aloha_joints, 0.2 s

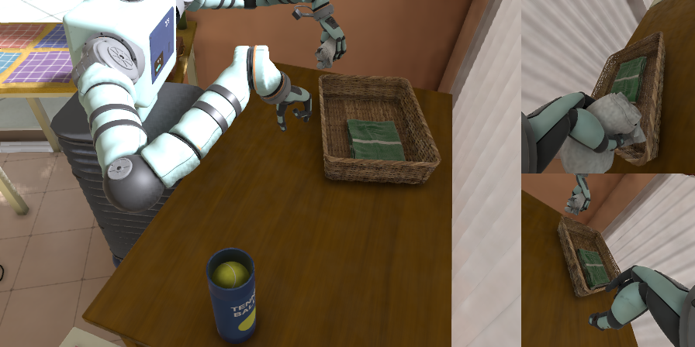R joints 53 74 -25 127 99 -83 50, 470 -198 1018, 7 5 -100, 81 57 9, 29, tips 13 10 105, 13 67 105, 5 36 62. L joints 55 62 -29 103 96 -85 34, 559 233 964, 0 0 -100, -83 56 0, 20, tips 12 -19 105, 18 -52 105, 3 -52 106. Torso joints 214. Base. Camera 478 -869 1514, -9 71 -70, 99 13 0
[0.961, 1.085, -0.512, 1.796, 1.682, -1.487, 0.591, 0.25, 0.012, -0.019, 0.105, 0.018, -0.052, 0.105, 0.003, -0.052, 0.106, 0.923, 1.291, -0.439, 2.213, 1.724, -1.444, 0.878, 0.36, 0.013, 0.010, 0.105, 0.013, 0.067, 0.105, 0.005, 0.036, 0.062, 0.214, 0.000, 0.000, 0.000]

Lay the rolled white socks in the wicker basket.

[1.024, 1.026, -0.559, 1.756, 1.563, -1.530, 0.788, 0.22, 0.013, -0.020, 0.104, 0.018, -0.051, 0.105, 0.003, -0.051, 0.105, 0.920, 1.289, -0.440, 2.212, 1.721, -1.441, 0.876, 0.36, 0.013, 0.011, 0.105, 0.013, 0.067, 0.105, 0.005, 0.037, 0.062, 0.215, 0.000, 0.000, 0.000]
